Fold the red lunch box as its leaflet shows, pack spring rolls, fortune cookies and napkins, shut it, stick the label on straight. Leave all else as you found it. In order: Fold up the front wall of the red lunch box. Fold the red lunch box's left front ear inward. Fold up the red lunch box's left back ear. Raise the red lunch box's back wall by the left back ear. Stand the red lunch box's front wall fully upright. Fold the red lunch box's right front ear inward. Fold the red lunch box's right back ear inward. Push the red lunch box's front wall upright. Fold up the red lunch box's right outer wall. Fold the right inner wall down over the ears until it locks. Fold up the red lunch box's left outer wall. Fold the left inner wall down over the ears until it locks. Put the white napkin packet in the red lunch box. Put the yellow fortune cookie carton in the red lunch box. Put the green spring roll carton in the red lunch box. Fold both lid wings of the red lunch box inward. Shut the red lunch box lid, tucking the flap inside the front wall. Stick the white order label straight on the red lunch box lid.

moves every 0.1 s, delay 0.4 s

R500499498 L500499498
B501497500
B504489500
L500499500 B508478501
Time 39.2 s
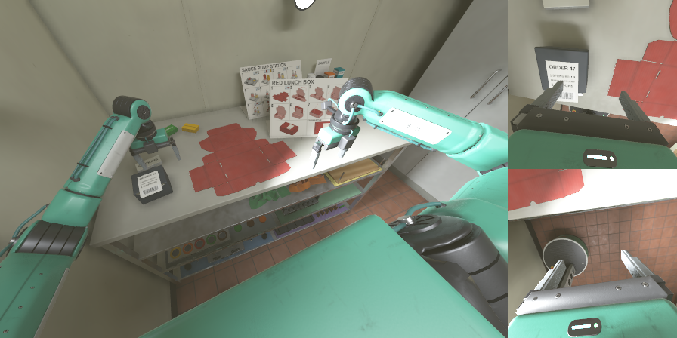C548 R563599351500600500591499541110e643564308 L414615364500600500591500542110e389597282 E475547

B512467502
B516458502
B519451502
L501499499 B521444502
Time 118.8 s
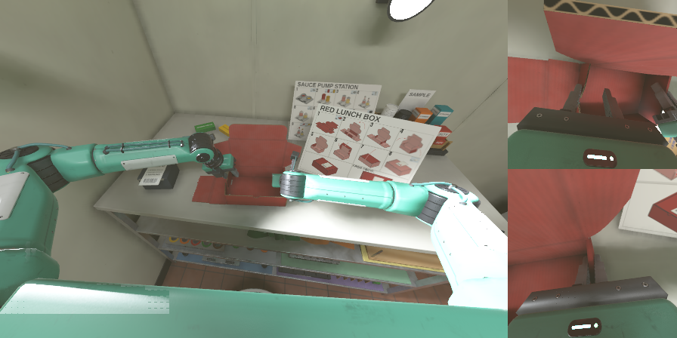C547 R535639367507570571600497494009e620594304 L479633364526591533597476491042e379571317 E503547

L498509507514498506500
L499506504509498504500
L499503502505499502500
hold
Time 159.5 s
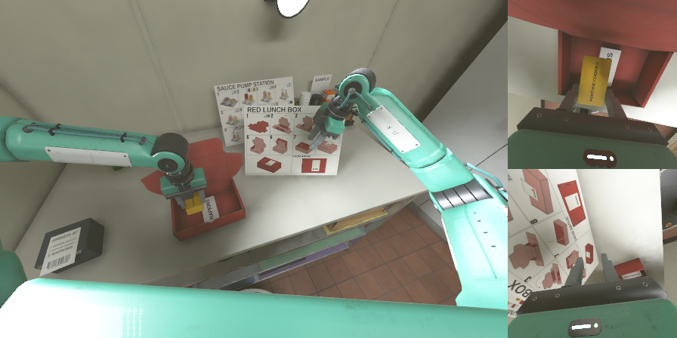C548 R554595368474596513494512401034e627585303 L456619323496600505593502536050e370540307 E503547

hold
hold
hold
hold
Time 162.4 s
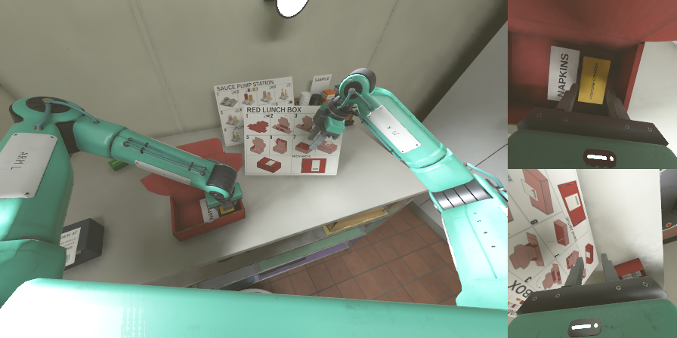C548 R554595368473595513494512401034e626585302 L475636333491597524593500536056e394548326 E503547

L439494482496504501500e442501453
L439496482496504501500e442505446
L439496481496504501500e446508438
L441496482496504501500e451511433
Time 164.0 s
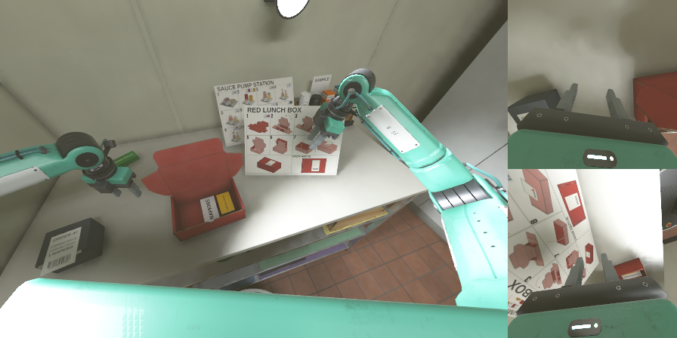C548 R554595369474596513494512401034e627585303 L392621338495599510600506496056e341553257 E503547

L459500546503516497500
L455501542505515496500
L453500541506515496500e510497525
L454500541505516496500
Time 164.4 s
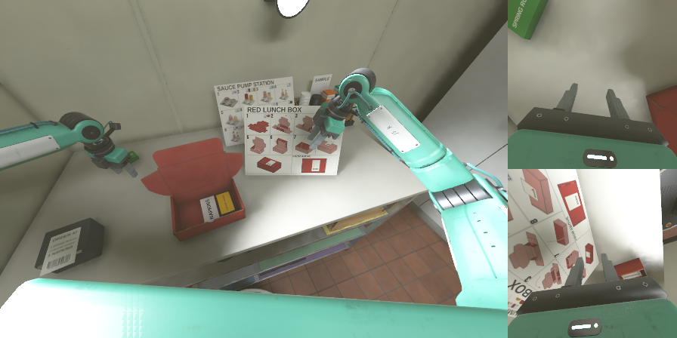C548 R554595369474596513494512401034e627585303 L380621358498600510597504475056e344549267 E503547

L455499541506516497500
L459504539506514497500
L467511535505511498500
L479517526504508499500
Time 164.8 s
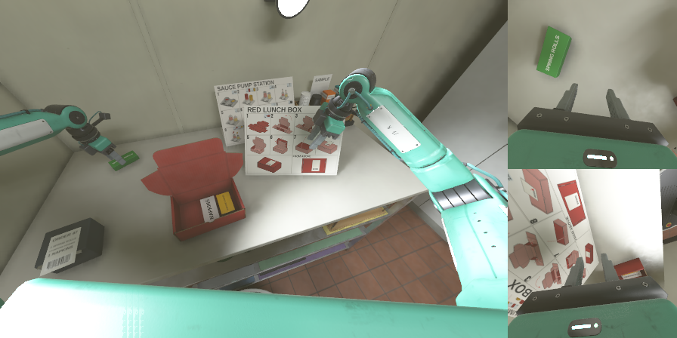C548 R554595369474596513494512401034e627585303 L360621377508599515589500453056e348548276 E503547

L494519514502504500500
L503515505
L504506501
hold
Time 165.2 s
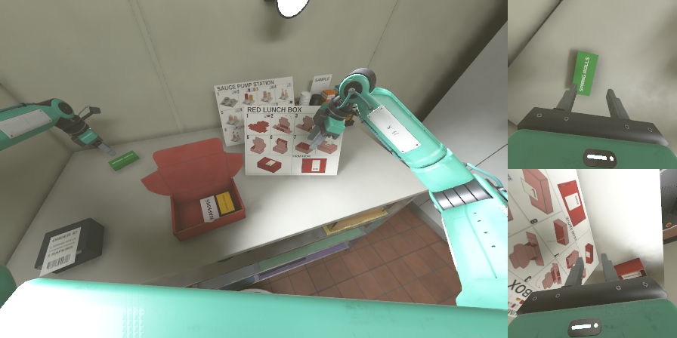C548 R554595368474596513494512401034e627585302 L343625392516597519578499437056e355552291 E503547

hold
hold
hold
hold
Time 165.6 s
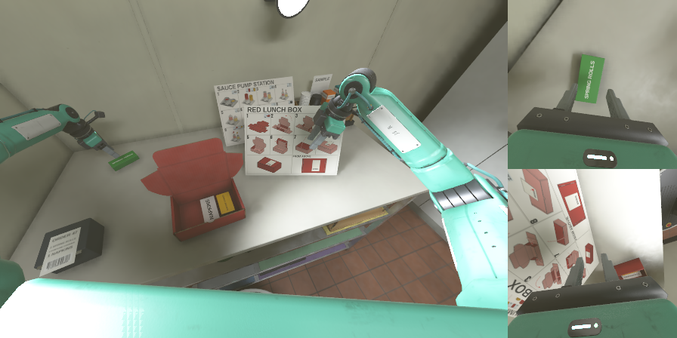C548 R554595368474596513494512401034e627585302 L343630395517597519576500435056e359556296 E503547

L502498499
L503498499
hold
hold
hold
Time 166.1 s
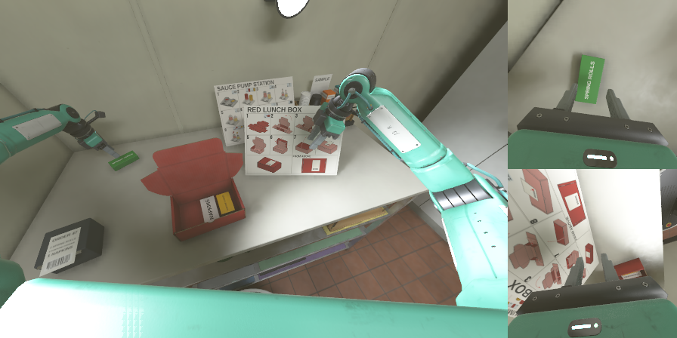C548 R554595368474596513494512401034e627585302 L343631395517597519576500436056e359556296 E503547

L499507500500500500518
L499516502
L500521503e512511514
L501522503
L502519503
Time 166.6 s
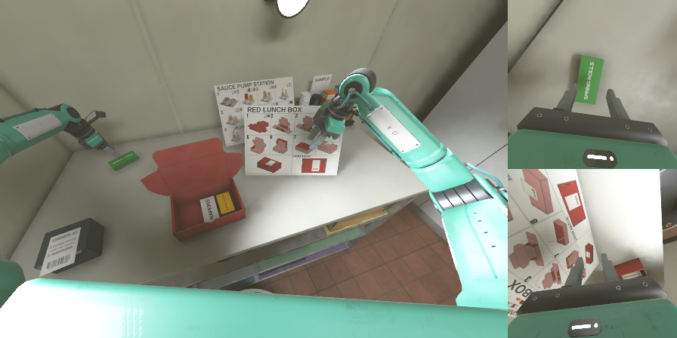C548 R554595368474596513494512401034e627585302 L343631395517597519576500436056e359556296 E503547

L503514501
L503507500
hold
hold
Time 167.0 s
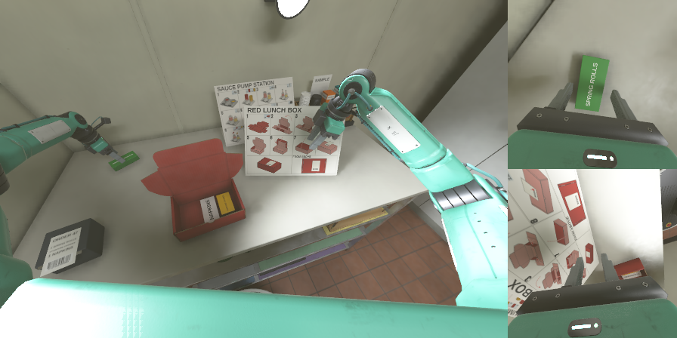C548 R554595368474596513494512401034e627585302 L343641397517597519576499435074e363562301 E503547

hold
hold
L501498499500499500497
hold
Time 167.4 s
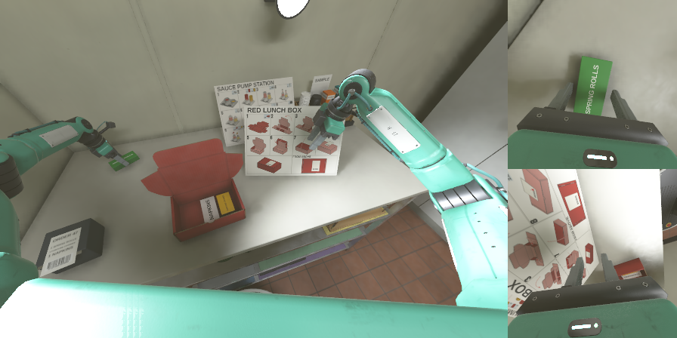C548 R554595368474596513494512401034e627585302 L343645398517597519576499436074e364564302 E503547

hold
L501498498501500500497
hold
L501498498500500500497
hold
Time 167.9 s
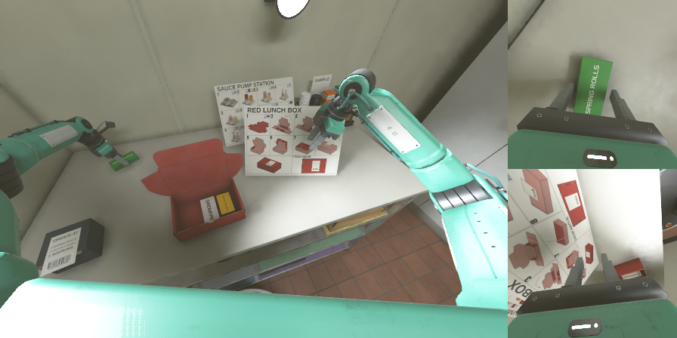C548 R554595368474596513494512401034e627585302 L343644398517597519577499436071e364564302 E503547

L502498499500500500497
hold
L501498498500500500497
hold
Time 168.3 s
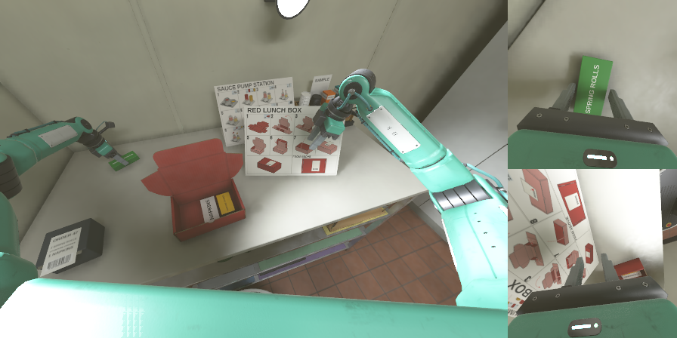C548 R554595368474596513494512401034e627585302 L343644398517597520577500436065e364564302 E503547

L501499498500500501497
hold
L501498499500500500497
hold
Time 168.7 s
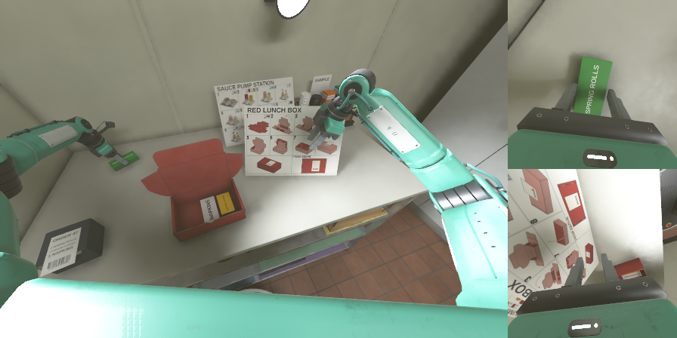C548 R554595368474596513494512401034e627585302 L343644398517597520577499436059e364564302 E503547

L502498499500500500497
hold
L501498498
hold
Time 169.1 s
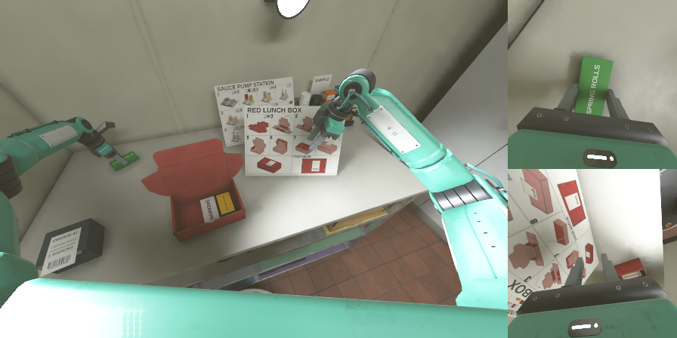C548 R554595368474596513494512401034e627585302 L343644398517597519577500436055e364564302 E503547

hold
L501496498
L501487498
L504477497500499500500
L515473488499494501500
Re498500502 L528474476498488501500e478472471
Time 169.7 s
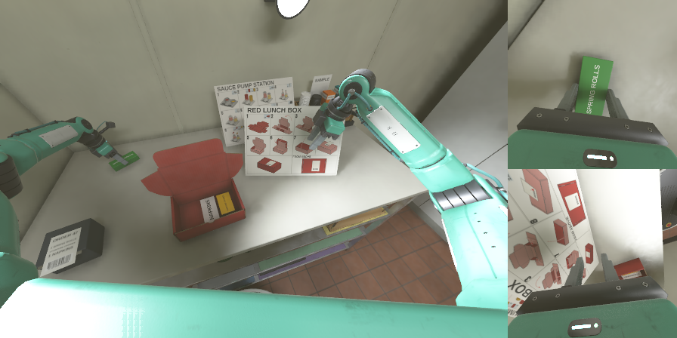C548 R554595368474596513494512401034e627585302 L343644398517597520577500436054e364564302 E503547

L539476467497483502500
L544478461496480502500
L546481457497480502500
L544484454497481502500e484500467
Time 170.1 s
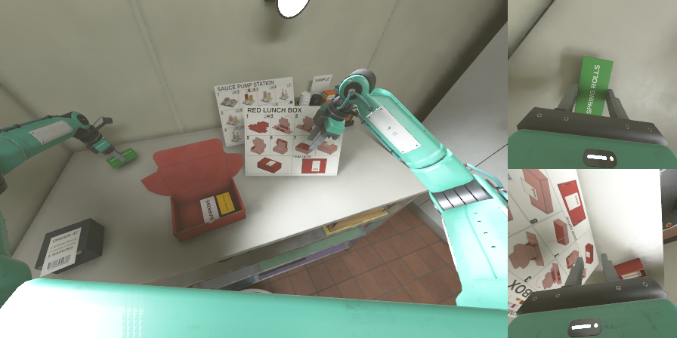C548 R554595368474596513494512401034e627585302 L347636394514597519581500441054e357555293 E503547

L540487451497482501500e486506468
L537490448498484501500e488506469
L535492445499485502500e489505467
L534493444499485502500
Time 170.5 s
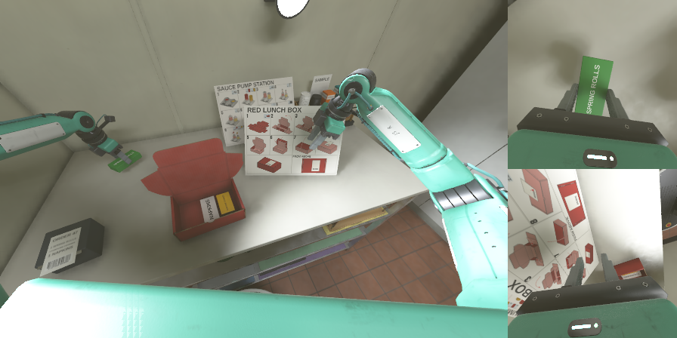C548 R554595368473595513494512401034e627585302 L363628380507598519593501463054e349549280 E503547

L533494444499486501500
L533494444499486501500
L533495443499486502500
L533493444498486502500
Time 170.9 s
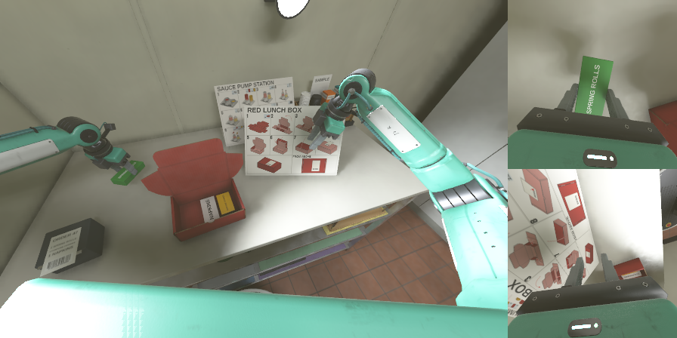C548 R554595368474596513494512401034e627585303 L379624358499598517599503488054e343551264 E503547

L532483449492487499500
L530470456486488496500
L522455471481491493500
L515443483480494491500
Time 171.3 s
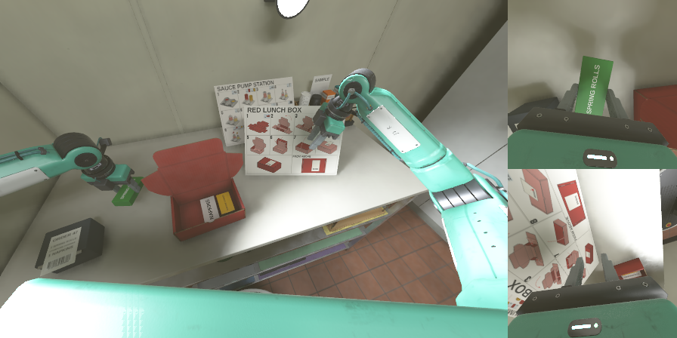C548 R554595369474596513494512401034e627585303 L393622334493598517599505509054e340556252 E503547

L507436489486496493500
L504436490495497497500e502486505
L510444490503497500500
L520458492508497502500
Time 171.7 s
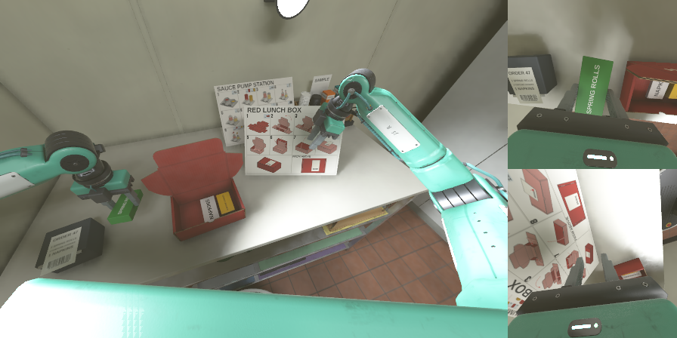C548 R554595369473595513494512401034e627585303 L405610317496600499597504526054e340555252 E503547

L530496500510497504500
L537531507511498504500
L538548509510498503500
L537550509510499503500e513488538
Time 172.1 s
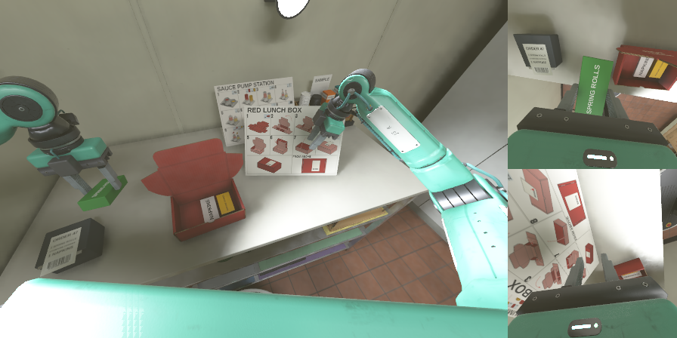C548 R554595369474596513494512401034e627585303 L408584312502599490595501531054e341550255 E503547

L537551509511499504500e518487548
L537550509511499503500e525492555
L536545512509499502500
L533539515507500502500
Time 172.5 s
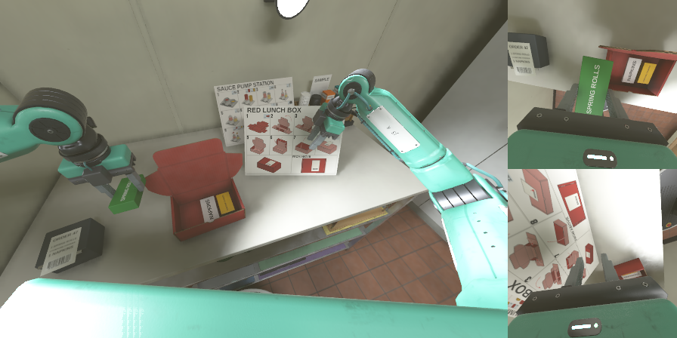C548 R554595369474596513494512401034e627585303 L424595315496600507594501535054e345543269 E503547

L526527516504500501500
L518514514502500500500
L509505508
hold
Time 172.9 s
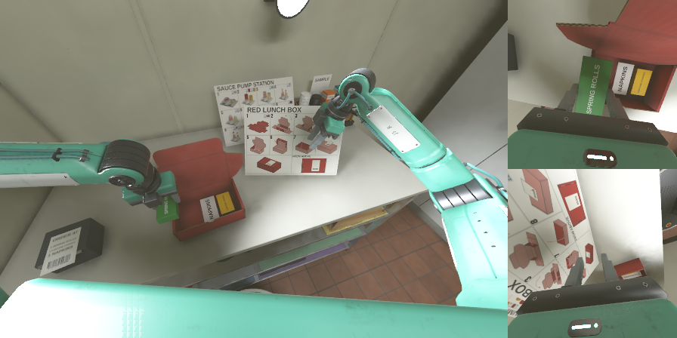C548 R554595369474596513494512401034e627585303 L437613319492598520593500537054e354541287 E503547

hold
hold
L501499500
hold
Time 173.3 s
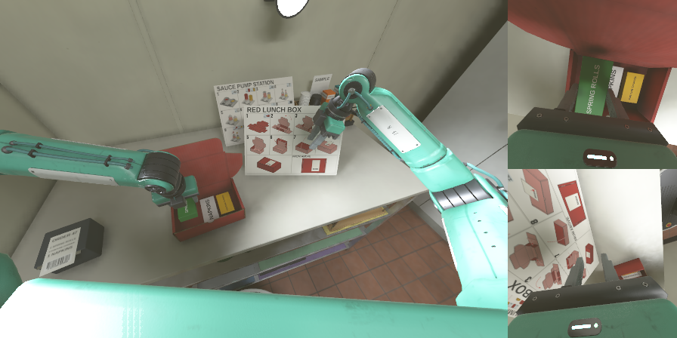C548 R554595368473595513494512401034e627585302 L446622325491597524593500537054e362542300 E503547

L500504499
L499514499
L499524499e504510507
L499530499e507513509
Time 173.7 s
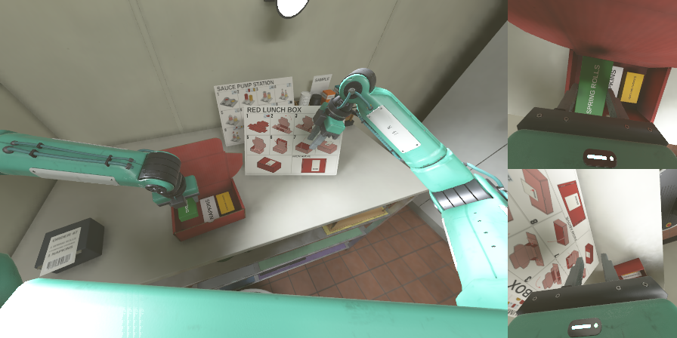C548 R554595369473595513494512401034e627585303 L446622325491597524593500537054e363542300 E503547

L500532498e507517509
L500529498e504516507
L500523499e505513506
L500517498e504509505
